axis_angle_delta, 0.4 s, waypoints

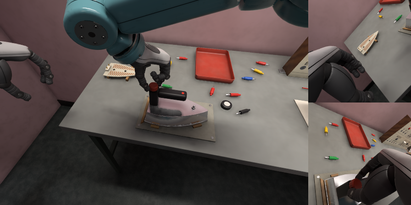R 500 -35 928, 0 0 -100, 42 -91 0, 11, tips 16 29 124, 16 65 125, 7 44 74. L 489 246 959, 1 0 -100, -91 42 0, 42, tips 15 -18 124, 24 -75 125, 6 -75 125. Base. Camera 213 -8 1204, 63 -7 -77, -10 -99 0

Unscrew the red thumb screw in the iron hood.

right position: 0.1 0.0 0.1; rotation: 0.01 0.00 1.00 51.8; gripper: 0.0; thumb: 0.1 1.5 -0.5; index: 0.2 -1.4 -0.5; middle: 0.0 0.0 -0.5
left position: 0.0 -0.1 0.1; gripper: 4.3; thumb: 0.0 0.0 0.0; index: 0.0 -0.1 0.0; middle: 0.0 0.0 0.0
base: 0.0 0.0 0.0
